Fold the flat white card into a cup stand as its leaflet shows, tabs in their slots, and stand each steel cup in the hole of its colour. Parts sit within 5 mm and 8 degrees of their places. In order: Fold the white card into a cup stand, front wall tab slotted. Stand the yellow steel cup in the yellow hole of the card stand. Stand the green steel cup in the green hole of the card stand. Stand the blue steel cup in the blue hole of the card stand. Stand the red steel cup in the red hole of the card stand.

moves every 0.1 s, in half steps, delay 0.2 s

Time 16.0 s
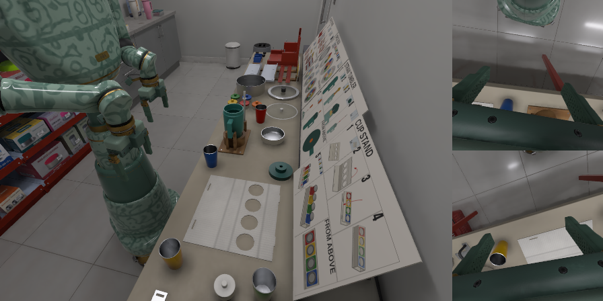C540 R431619380500600500533500594110e367538356 L427624464500600501533500594110e386574523

hold
L501498498
L504494486497502498500
L511484467492504495500e526498500
L517474449487506490500e547496501
L518468436484510488500e558492498
L518462426480512487500e570486497
L514458421480514487500e584480498
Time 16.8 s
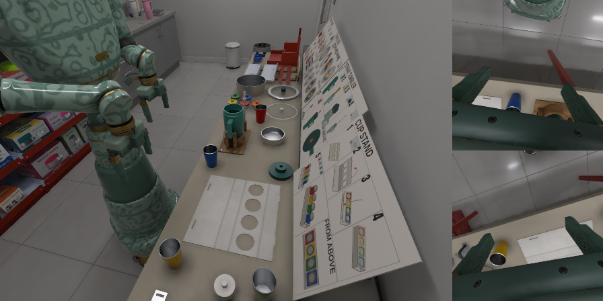C540 R431619380500600500533500594110e367538356 L430620455505600493537504593110e395573522

L508462427481518488500e595470498
L505470439483518489500e600460501
L506480459486516492500e604450503
R499498502 L512494481492514495500e605438506
L521506504498508496500e602428509
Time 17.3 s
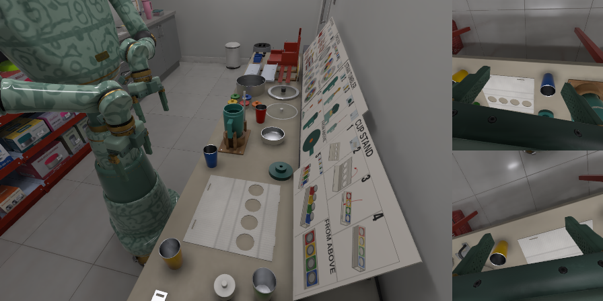C540 R431619380500600500533500594110e367538356 L433611436515596476551514585110e421564521

L536514529504502498500e596420512
L551520551507498500500e588414517
L566520564510492499500e578410518
L576516575513486498500e566410520
L580508580512482500500e553414521
